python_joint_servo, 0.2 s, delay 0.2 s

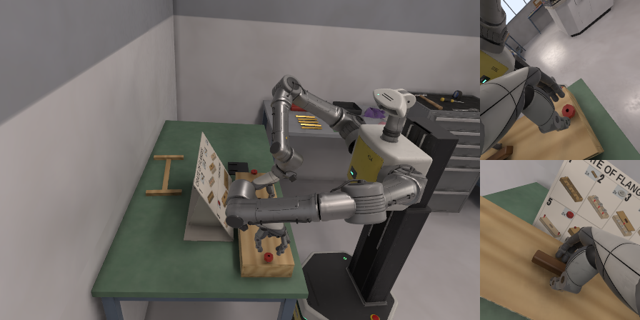R joints 116 31 -105 103 -109 58 -69, 567 68 84, 1 13 -99, 100 -5 0, 43, tips 14 21 134, 25 80 136, 6 80 136, -11 81 131. L joints 100 61 -112 69 -52 108 14, 581 341 122, 0 0 -100, 100 -7 0, 43, tips 14 -21 134, 25 -81 136, 7 -80 135, -11 -44 71. Torso joints 608. Base. Camera 799 1021 866, -12 -85 -51, -99 10 7
right.servo_j([2.025, 0.547, -1.824, 1.800, -1.899, 1.014, -1.202])
right.gripper.move(0.043)
right.move_thumb(0.014, 0.021, 0.134)
right.move_index(0.025, 0.080, 0.136)
right.move_middle(0.006, 0.080, 0.136)
right.move_ring(-0.011, 0.081, 0.131)
left.servo_j([1.739, 1.056, -1.962, 1.196, -0.908, 1.878, 0.253])
left.gripper.move(0.043)
left.move_thumb(0.014, -0.021, 0.134)
left.move_index(0.025, -0.081, 0.136)
left.move_middle(0.007, -0.080, 0.135)
left.move_ring(-0.011, -0.044, 0.071)
torso.move(0.608)
base.move(0.000, 0.000, 0.000)

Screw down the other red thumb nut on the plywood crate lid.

right.gripper.move(0.039)
right.move_thumb(0.014, 0.024, 0.135)
right.move_index(0.024, 0.076, 0.136)
right.move_middle(0.006, 0.076, 0.136)
right.move_ring(-0.011, 0.078, 0.131)
left.servo_j([1.736, 1.058, -1.961, 1.195, -0.899, 1.878, 0.265])
left.move_middle(0.007, -0.081, 0.135)
